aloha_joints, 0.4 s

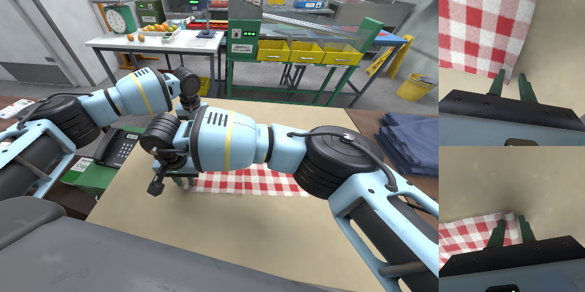R joints 114 -16 -92 78 -97 91 -96, 391 166 16, 0 -5 -100, -18 98 -5, 30. L joints 112 31 -83 73 83 -88 51, 621 207 16, 0 -4 -100, -16 99 -4, 30. Torso joints 346. Base. Camera 210 17 442, 63 14 -77, 22 -98 0
[1.948, 0.540, -1.444, 1.276, 1.450, -1.536, 0.892, 0.27, 1.993, -0.278, -1.612, 1.366, -1.686, 1.589, -1.676, 0.27, 0.346, 0.000, 0.000, 0.000]

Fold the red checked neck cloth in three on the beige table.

[1.944, 0.540, -1.444, 1.275, 1.448, -1.533, 0.891, 0.27, 1.990, -0.277, -1.615, 1.368, -1.689, 1.585, -1.674, 0.27, 0.346, 0.000, 0.000, 0.000]
